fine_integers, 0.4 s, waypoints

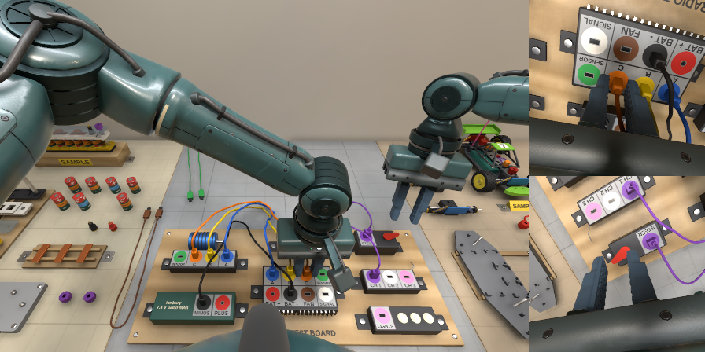R 407 -254 925, -25 6 -97, 26 97 -1, 23. L 339 -76 856, 0 -1 -100, 0 100 -1, 18. Base. Head 0 43. Camera 112 0 1296, 73 0 -68, 0 -100 0
40724,-25436,92506,-3776,-28589,-347,2291,33860,-7589,85569,47,-31413,108,1793,0,0,0,-2,7520

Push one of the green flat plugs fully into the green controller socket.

40720,-25435,92473,-3775,-28587,-347,2291,34452,-6974,91224,332,-31417,125,1792,4,-1,0,-5,7519
